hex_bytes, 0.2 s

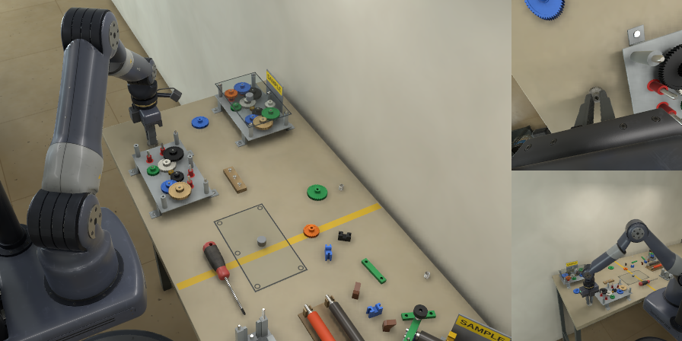R -300 1063 1228, 0 100 -1, 45 -1 -89, 14. Base. Camera 1907, 0 70 72, 100 1 0

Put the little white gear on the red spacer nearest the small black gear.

80B8406DB7FA7FD7D6FFF800800800
